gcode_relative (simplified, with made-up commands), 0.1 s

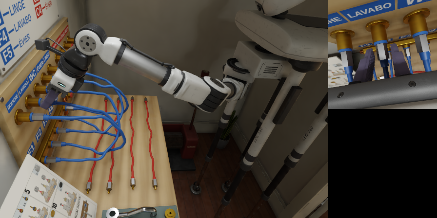R 942 234 337, 58 0 -81, -2 -100 -1, 29. Camera 737 754 709, -19 -78 -60, -98 15 12

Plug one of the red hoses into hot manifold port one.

G91 G1 X-7.9 Y-2.2 Z8.3 A0.0 B0.1 C-0.2 S29.4
